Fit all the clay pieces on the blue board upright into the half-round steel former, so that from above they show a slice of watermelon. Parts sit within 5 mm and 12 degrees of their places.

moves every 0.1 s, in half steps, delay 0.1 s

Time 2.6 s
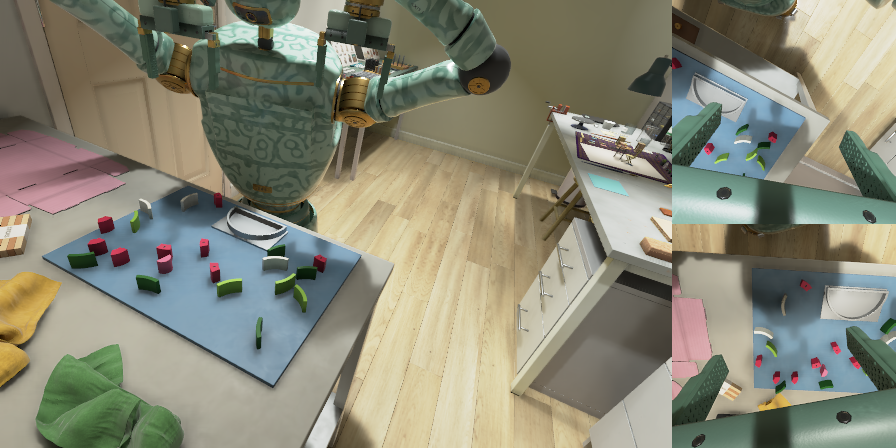C533 R430543426500600500599500485110e364506445 L510537427500600501599500486110e573517430

hold
B500502499
B501509497
R501498501 L501500501 B502518495
B502527493
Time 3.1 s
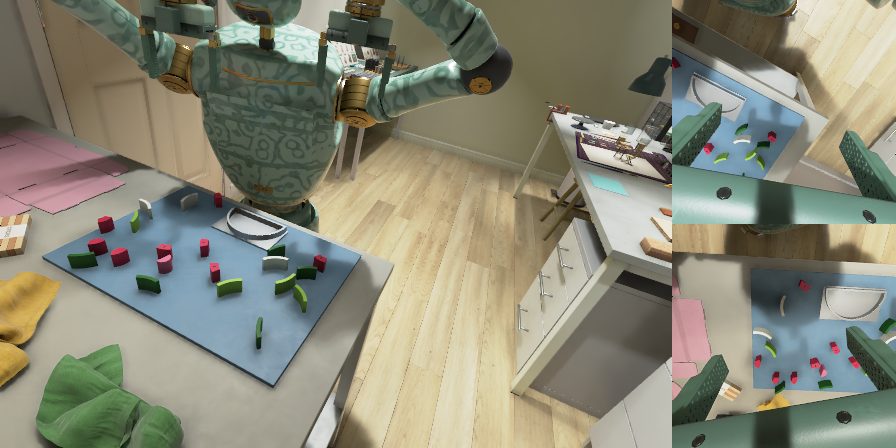C533 R433543425500600500599500484110e367506445 L512537426500600501599500485110e576517428

B503536490
B504543488
B505549486
B506555484
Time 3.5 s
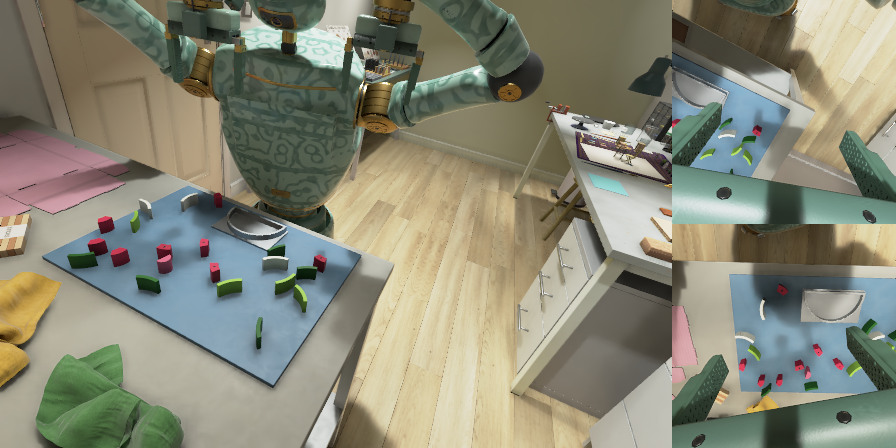C533 R445543422500600500598500481110e377506444 L525537421500600501598500482110e586517422

B506559483
B506562482
B506565482
B507566482
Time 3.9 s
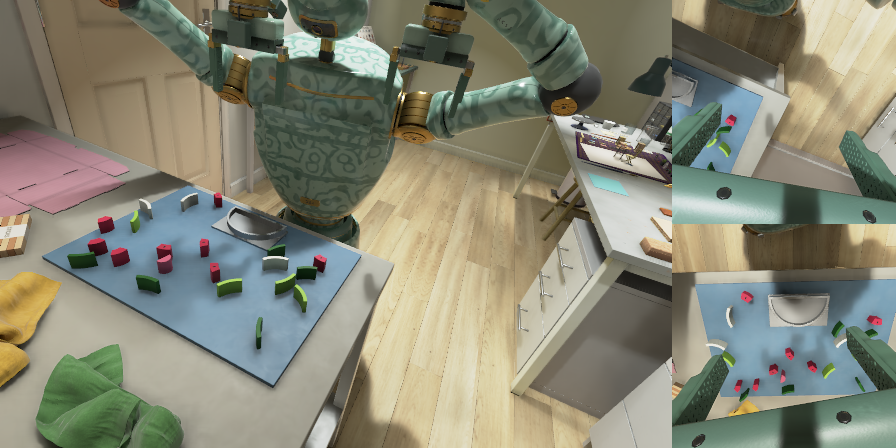C533 R465543417500600500597500476110e398506442 L545537411500600501597500477110e606517410

B507565482
B506563482
R499500501 L499498501 B506561482
B505556484
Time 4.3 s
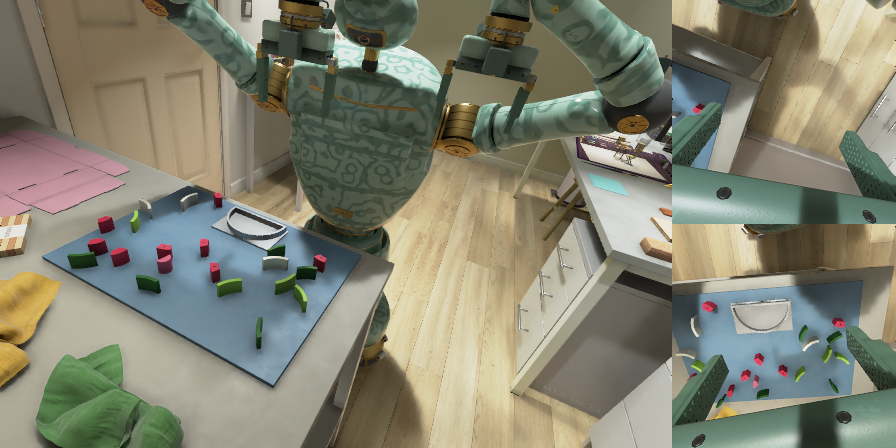C533 R487543410500600501596500471110e421506439 L566537400500600501596500472110e627517395

B505551486
B504544488
B504537489
B503528492
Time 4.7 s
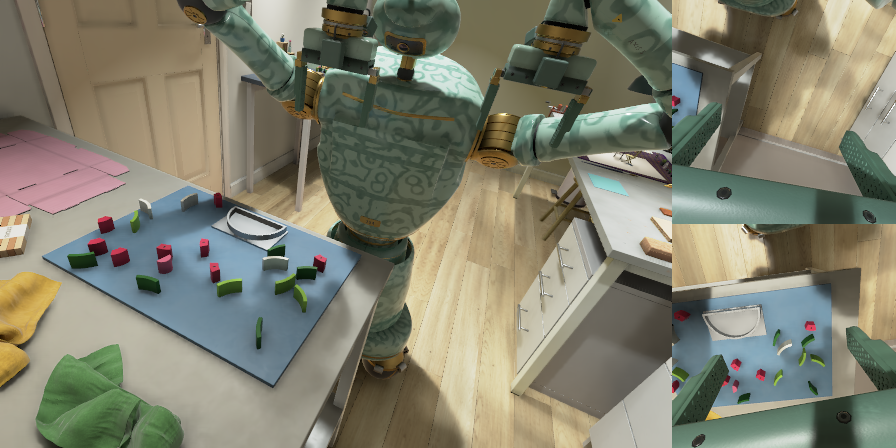C533 R503543403500600501594501467110e439506435 L582537390500600501595500468110e643517382

B502520494
B501511497
hold
hold
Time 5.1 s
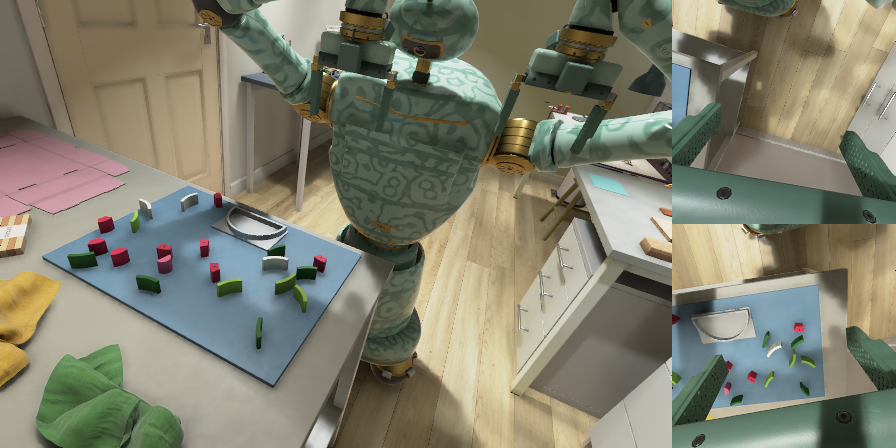C533 R509543401500600501594501466110e447506433 L587537387500600501594500466110e649517377

hold
hold
hold
R491502497500504500460
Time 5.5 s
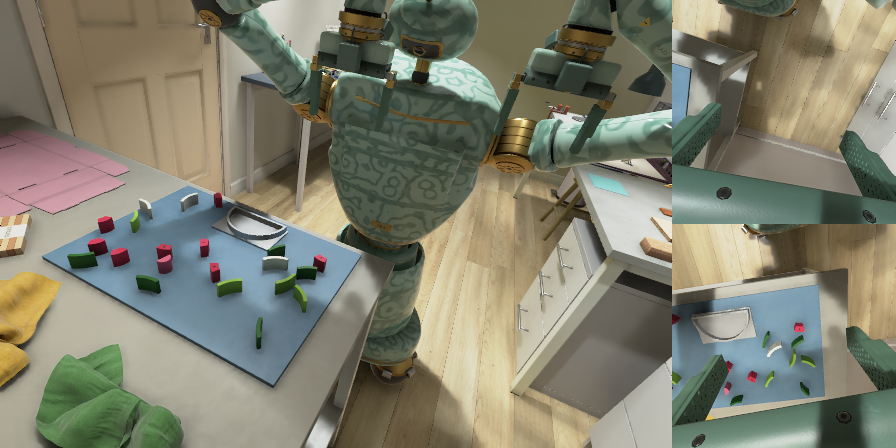C533 R508543401500600500594500466110e447506433 L586537387500600501594500466110e649517377

R479504490499510501460
R457514475497522500460
R439526462499534499460
R425538454500542500469
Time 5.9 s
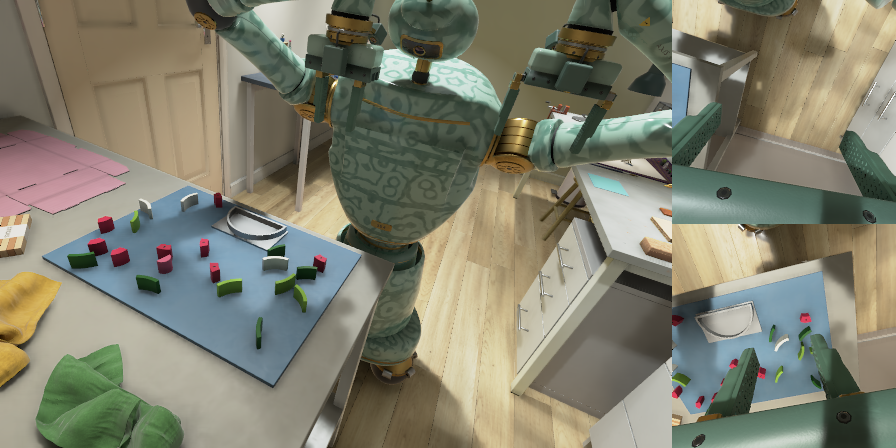C533 R502546397500600500589500454034e444508435 L587537387500600501594500466110e649517377

R420544450499544501500
R419550449499546501500
R417554450500546500500
R417558450500544500500
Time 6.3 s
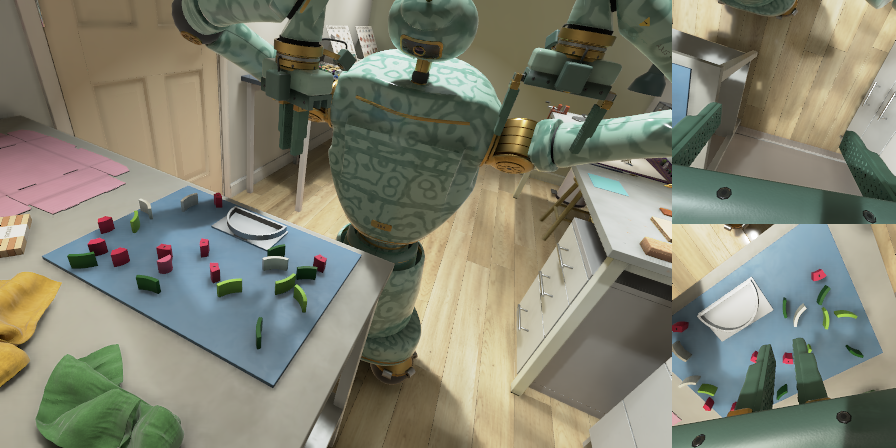C533 R485556386500600500569500428018e437515437 L586537387500600501594500466110e649517377

R419560449499544501500
R419562449499546501500
R419564449499546501500
R417568447497546500500
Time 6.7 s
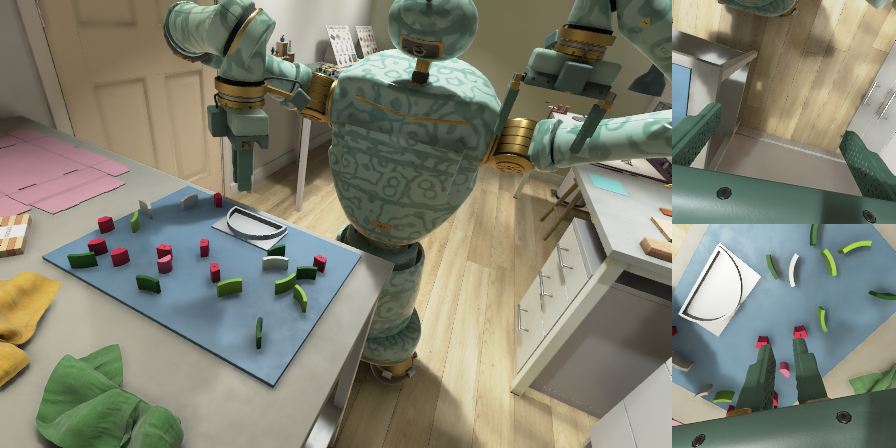C533 R467569375500600500541500409018e432524437 L586537387500600501594500466110e649517377

R417570447497546500500
R419572449499546501500
R420572447499544501500
R425570448499542501500
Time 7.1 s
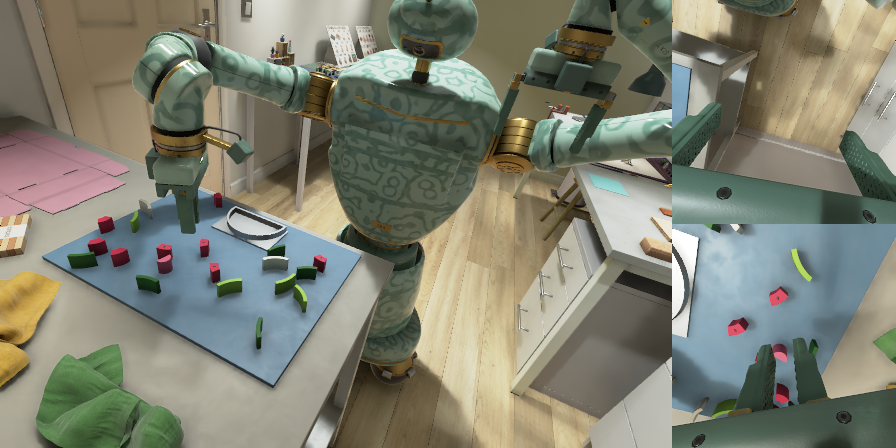C533 R449585364500600500508500400018e430533434 L586537387500600501594500466110e649517377

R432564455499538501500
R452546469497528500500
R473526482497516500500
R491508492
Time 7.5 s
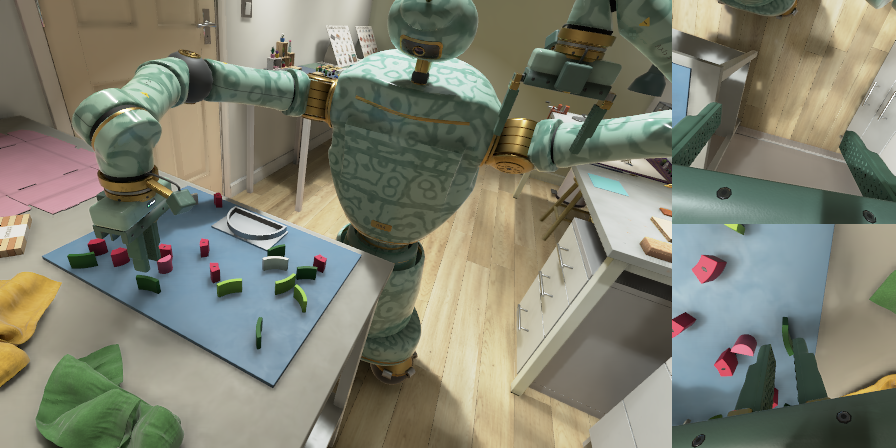C533 R436597356501600500483500401018e432541428 L586537387500600501594500466110e649517377

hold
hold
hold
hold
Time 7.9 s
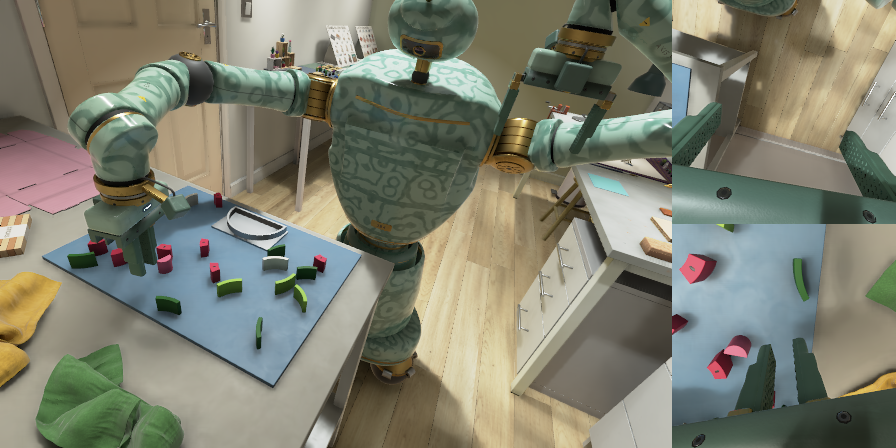C533 R436598355500600500482500402018e433542427 L586537387500600501594500466110e649517377

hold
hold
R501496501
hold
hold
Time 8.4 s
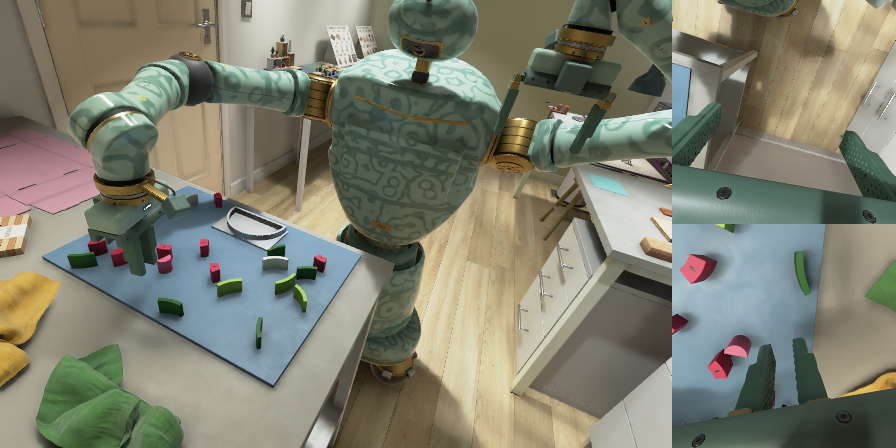C533 R436597355500600499482499402018e433542427 L586537387500600501594500466110e649517377

hold
R492500503500496500500
R479498507501490501500
R453496516501478501500
R431492522500468500500
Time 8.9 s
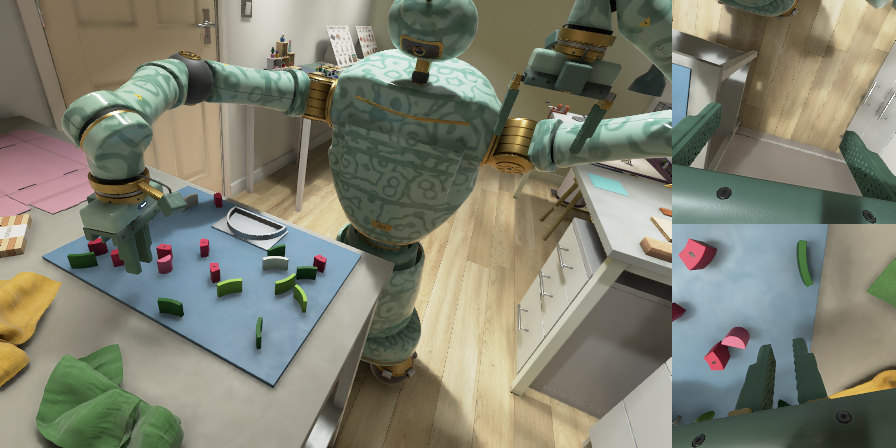C533 R432597356500600500488500401018e433542428 L586537387500600501594500466110e649517377

R418494526500460500500
R414500528500458500500
R415504526500458500500
R422504525501462501500
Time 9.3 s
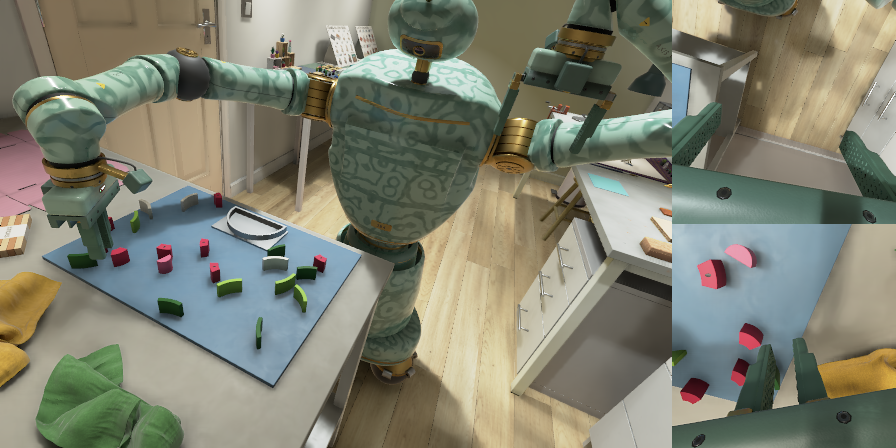C533 R415597361501600500517500402018e430541432 L586537387500600501594500466110e649517377

R445502519500474503500
R470502510499486501500
R487500504500494500500
hold
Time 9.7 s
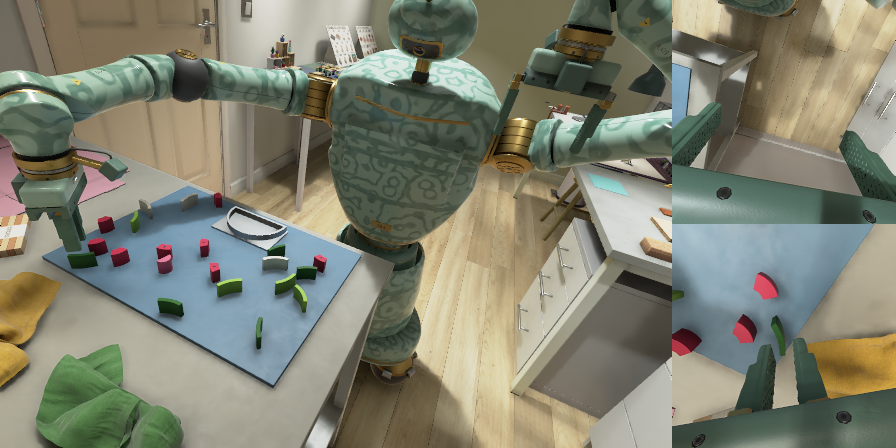C533 R404598365500600499534499406018e429542432 L586537387500600501594500466110e649517377

hold
hold
R501512504500498500500
R500526506
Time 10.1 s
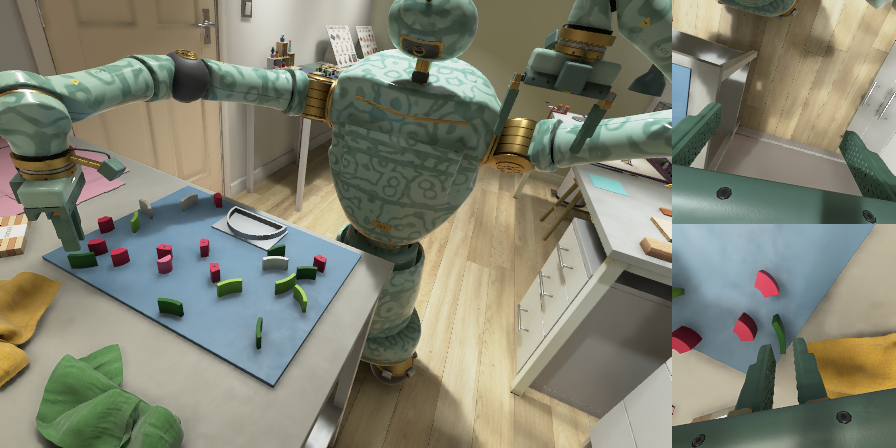C533 R404598365500600500534500406018e429542432 L586537387500600501594500466110e649517377

R501532504
R500528503
R500520503
R500510500
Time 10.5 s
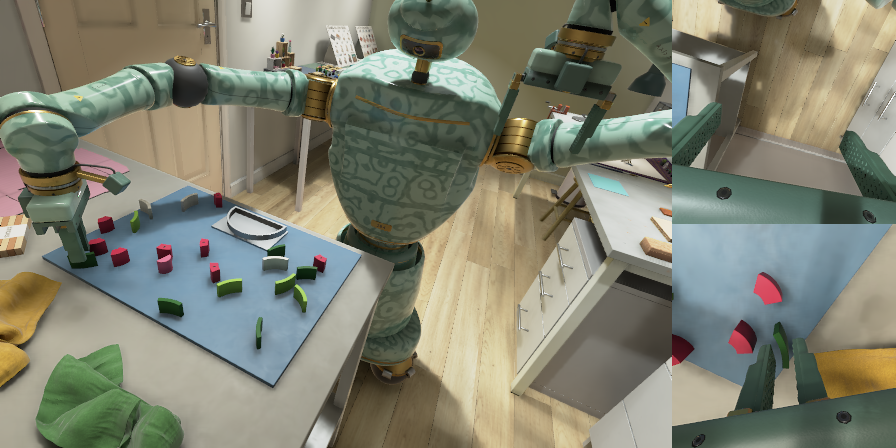C533 R404604365500600500535500406018e428545433 L586537387500600501594500466110e649517377

R501504501
hold
hold
R500498500500500500489
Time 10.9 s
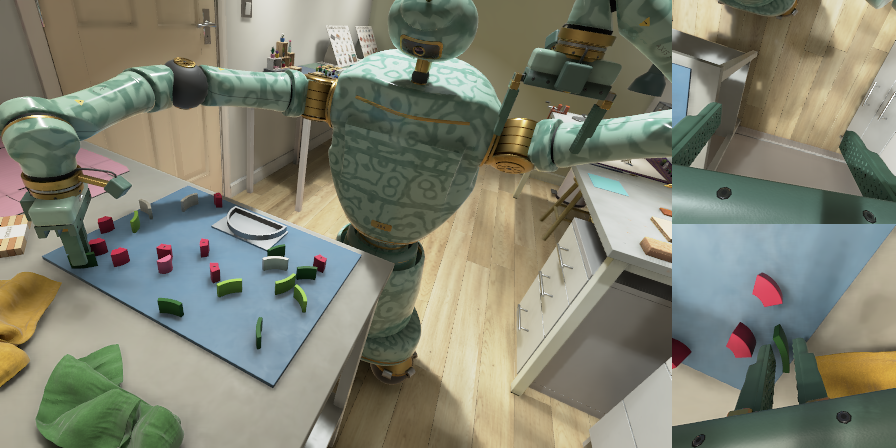C533 R404606365500600500535500406018e428546433 L586537387500600501594500466110e649517377

hold
hold
hold
hold
R501500501499500501497
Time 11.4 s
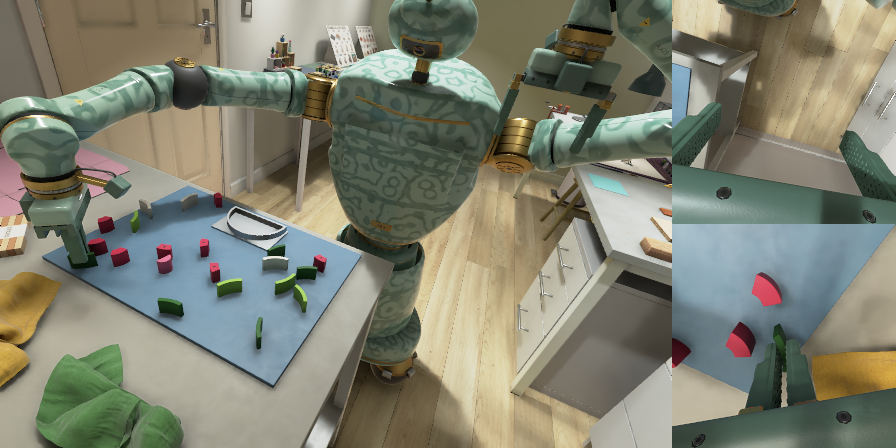C533 R404605365500600500535500406007e428546433 L586537387500600501594500466110e649517377

hold
hold
hold
R499488501
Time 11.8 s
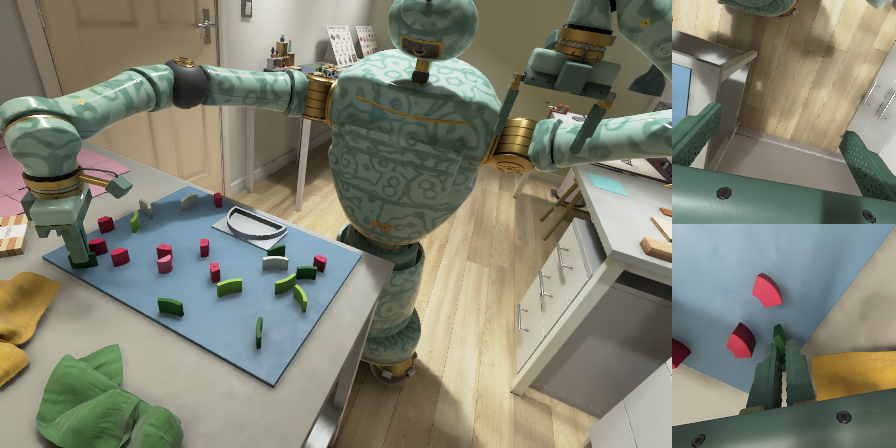C533 R404605365500600500535500406006e428546433 L586537387500600501594500466110e649517377

R499474501
R500458500
R504448501500498500500
R520454511503496500500
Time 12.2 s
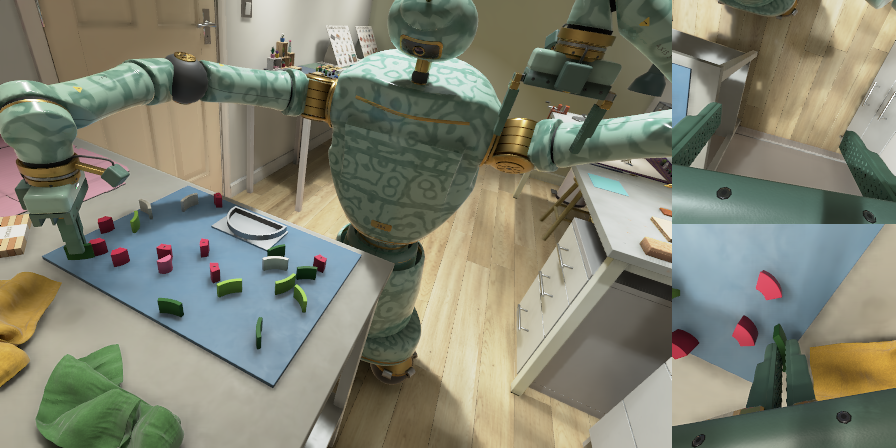C533 R404599365500600499535499406006e428543433 L586537387500600501594500466110e649517377

R540468522501494501500
R570482535500490500500
R594492547499486499500
R607496554500484500500
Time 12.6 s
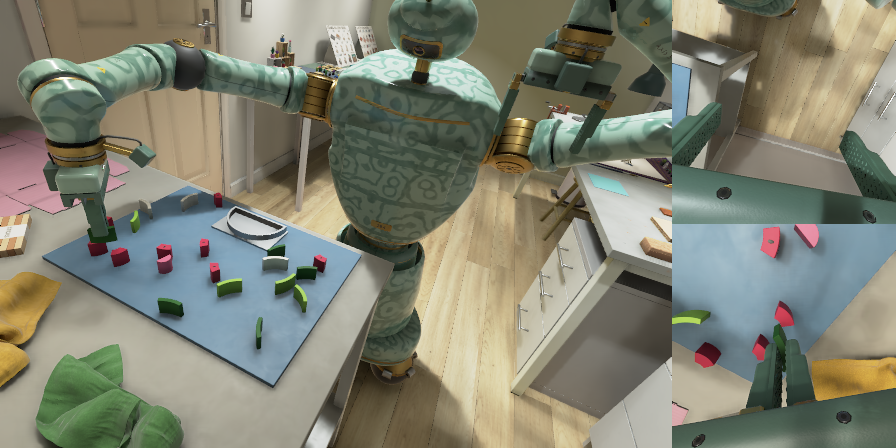C533 R416594371500600500541500409006e425539440 L586537387500600501594500466110e649517377

R609498554501484499500
R611498553500484497500
R609500554500484497500
R609500554501484499500
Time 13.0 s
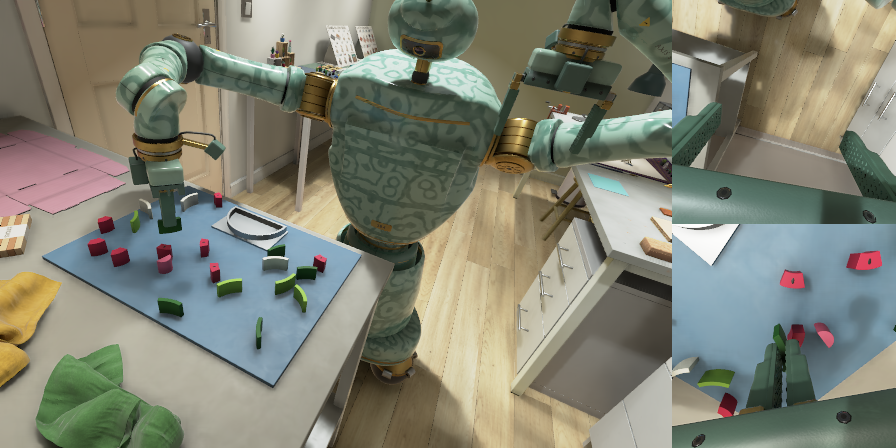C533 R439593382499600499551500414006e421538451 L586537387500600501594500466110e649517377

R612500554501482499500
R612502554501482499500
R609504554501484499500
R605506553501484499500
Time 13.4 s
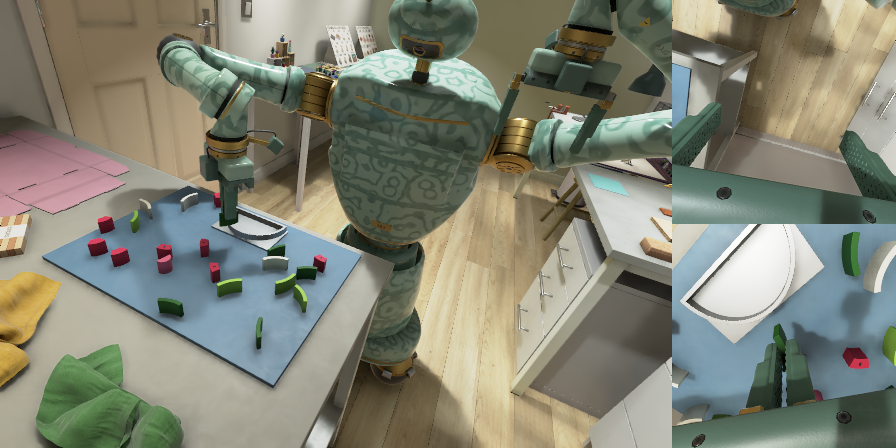C533 R462594394499600500562501421006e421538453 L586537387500600501594500466110e649517377

R597506547500486497500
R568504533500490497500
R540502519
R517500508503498497500
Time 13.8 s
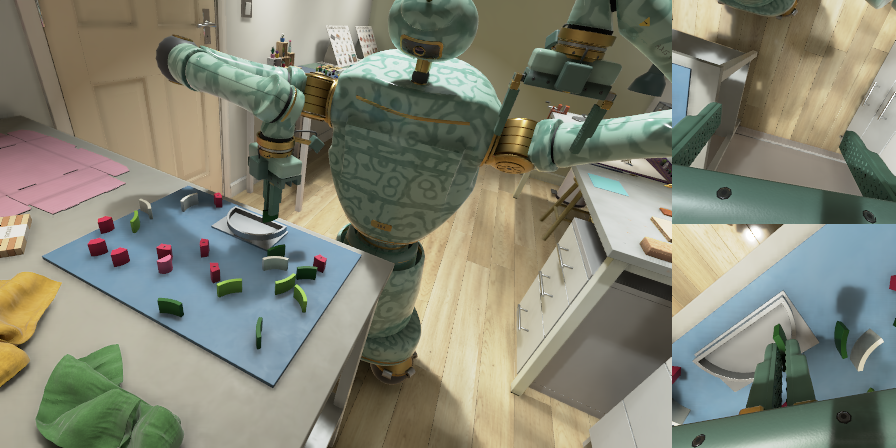C533 R479595402499600499568500427006e423538447 L586537387500600501594500466110e649517377

R506500503
hold
hold
R500504500
R501510499499500499500
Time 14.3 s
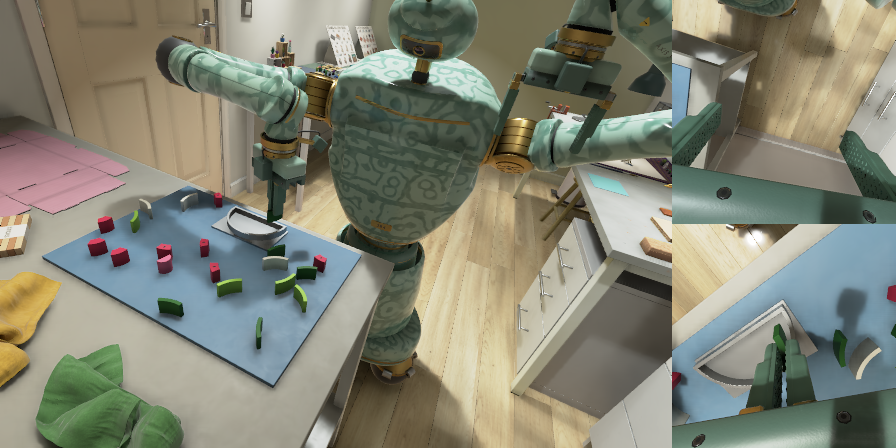C533 R480595403500600500569500427006e423538446 L586537387500600501594500466110e649517377

R500516500
R500518500
R501522501
R503522500499498501500
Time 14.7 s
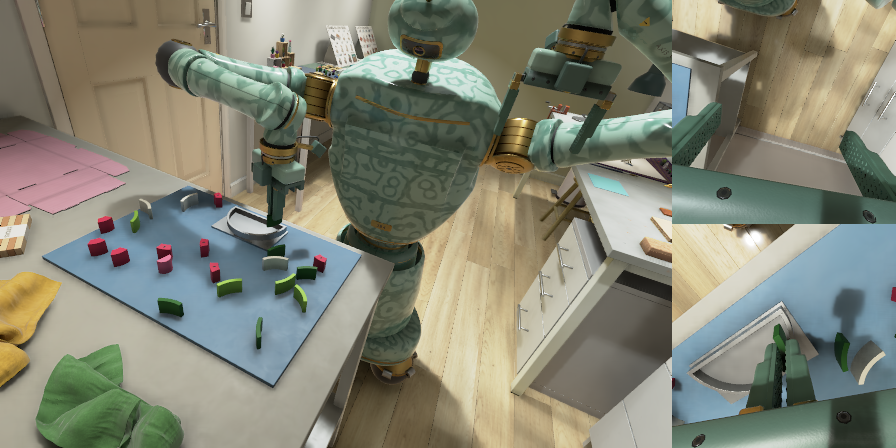C533 R480598402500600500569500427006e423540446 L586537387500600501594500466110e649517377

R504520501499496501500
R504518501500494500500
R503514500
R503508500500498500500
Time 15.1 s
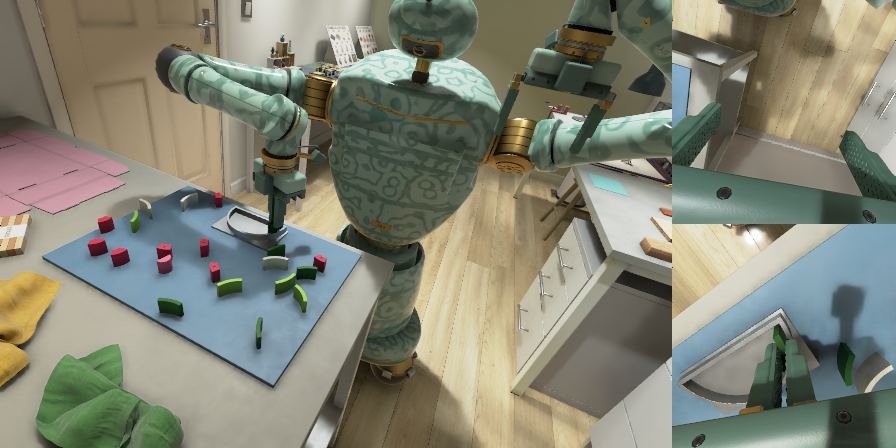C533 R481603402500600500571500429006e423542444 L586537387500600501594500466110e649517377

R501504501
R500502500500500500504
hold
hold
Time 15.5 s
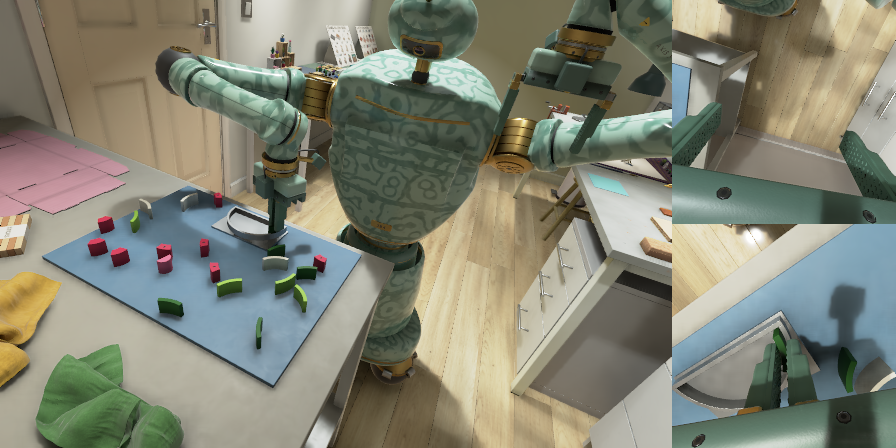C533 R481605402500600500571500430010e423543444 L586537387500600501594500466110e649517377

hold
hold
hold
R500500503
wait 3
R500490500
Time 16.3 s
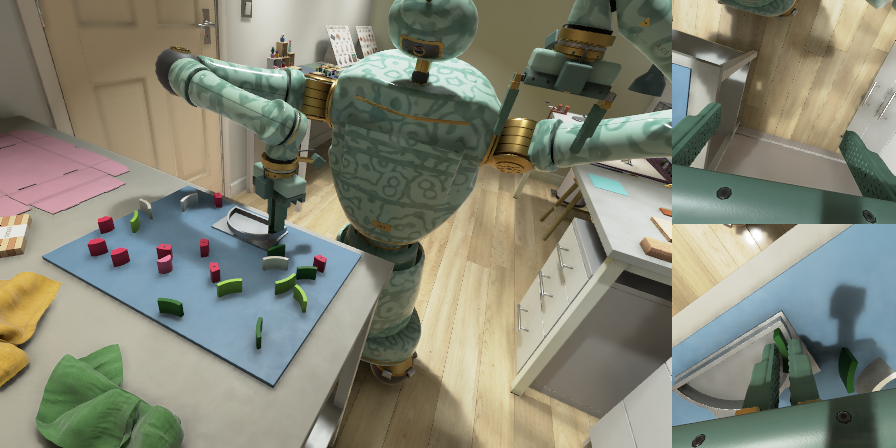C533 R481605402500600500571500430010e423543444 L586537387500600501594500466110e649517377

R500478500500500500508
R500466500
R504462496500504500500
R517472474500516500500
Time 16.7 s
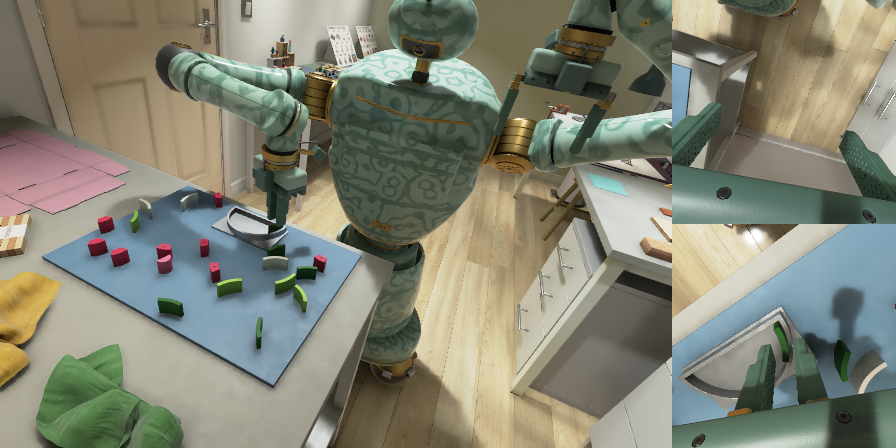C533 R481599402500600500571500429018e423541444 L586537387500600501594500466110e649517377

R532486450500532500500
R547498426500548500500
R558502409500558500500
R560504405500560500500
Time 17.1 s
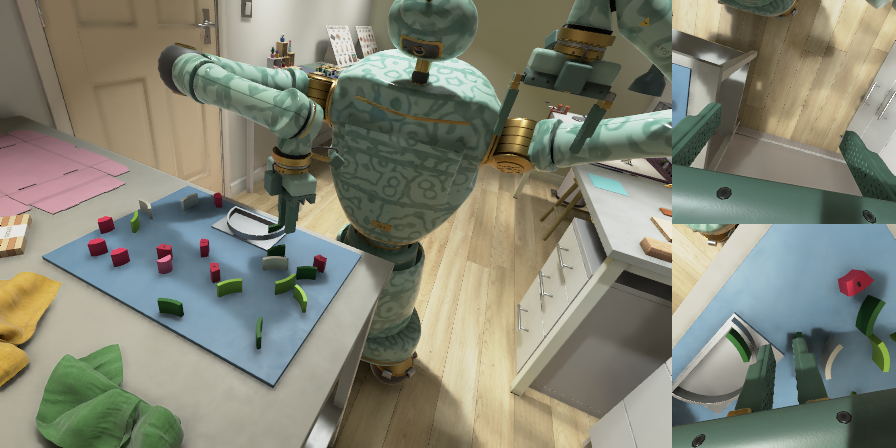C533 R490597387499600501544501410018e432540428 L586537387500600501594500466110e649517377

R556506412499556499500
R540504439497538500500
R522502466497522500500
R508500486
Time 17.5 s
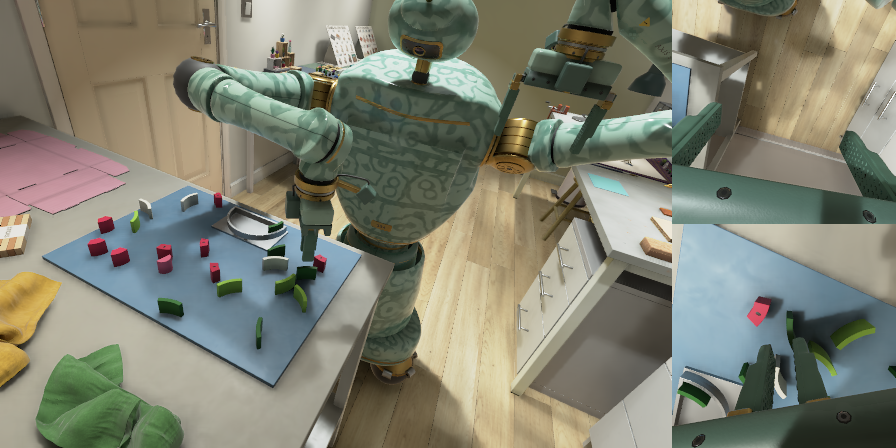C533 R499598373499600501516501401018e442541418 L586537387500600501594500466110e649517377

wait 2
R500500503500500500500
hold
R499512501
R499524501
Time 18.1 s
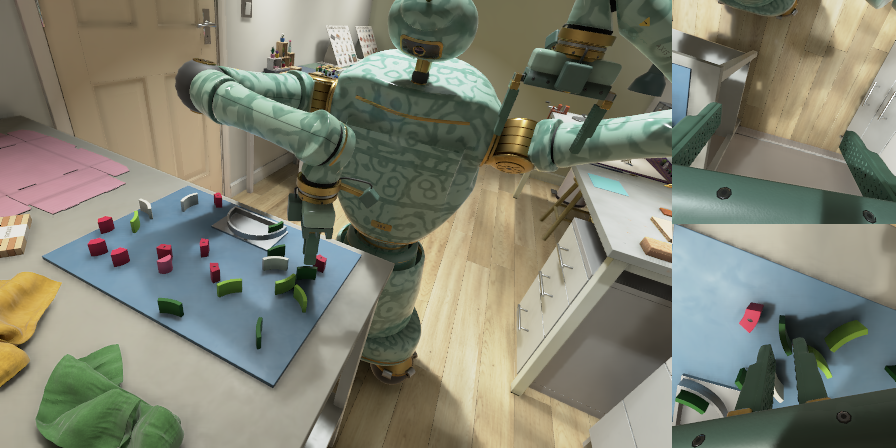C533 R499598372500600500514500401018e443541416 L586537387500600501594500466110e649517377

R499528501
R500528500
R500520500
R501512501
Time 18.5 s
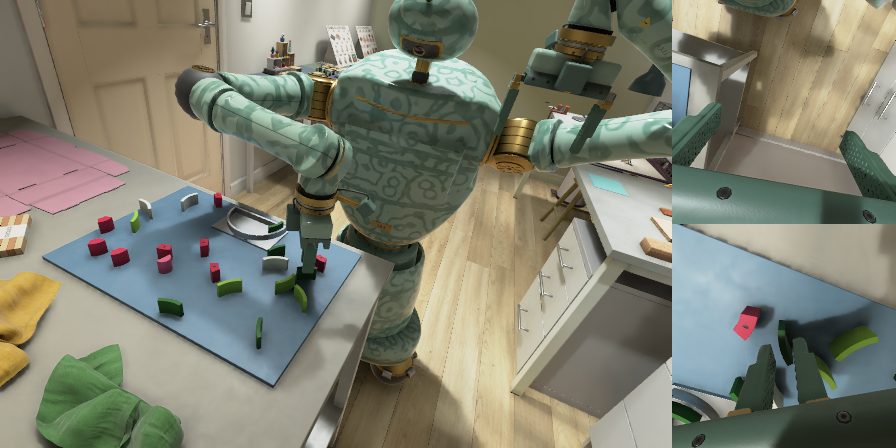C533 R499604372499600500514500401018e443545416 L586537387500600501594500466110e649517377

R501506501
hold
hold
R499498501500498500489
